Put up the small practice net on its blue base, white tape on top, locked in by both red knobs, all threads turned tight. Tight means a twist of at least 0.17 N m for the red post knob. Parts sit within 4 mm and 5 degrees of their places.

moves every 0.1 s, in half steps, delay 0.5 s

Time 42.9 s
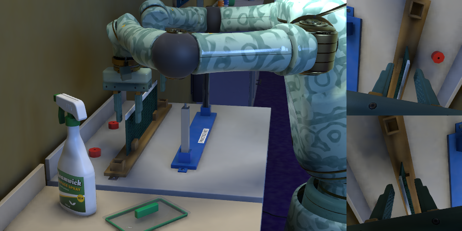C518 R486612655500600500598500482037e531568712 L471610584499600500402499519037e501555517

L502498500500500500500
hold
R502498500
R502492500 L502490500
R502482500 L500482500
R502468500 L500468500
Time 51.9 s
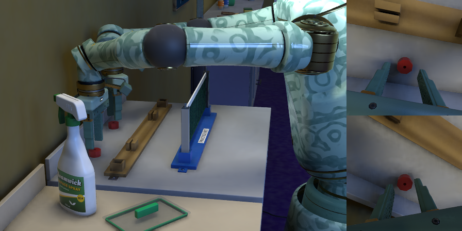C518 R457626636500600500551500414037e518573675 L449625585499600500476499403050e496554531

R500514498500470500500 L500518500
R500518500500482500500 L500512500
R500518500 L502508500
hold
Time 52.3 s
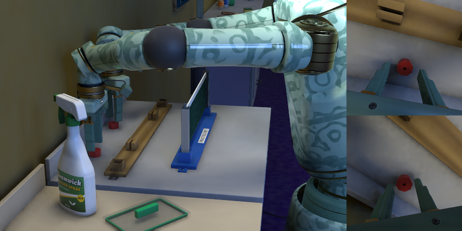C518 R457627635500600500565500424037e518573674 L449627585499600500482500402050e496555531

R502500500500500502463 L502500500500500500460
R502498500 L500498500500500500460
R502500500500500500500 L500498500500500500460
L502498500500500500490
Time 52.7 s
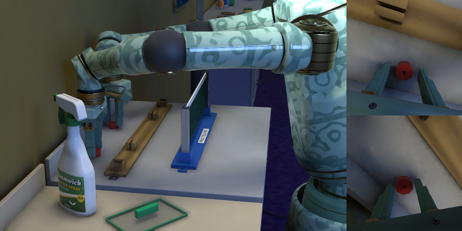C518 R456631635500600500578499437037e518573673 L448630584499600500485500401050e496557531

R500498500 L502498500500500500490
R502488500500498500500 L500496500500500500490
R504474501500494500500 L500492500
R511456504500474500500 L502486500
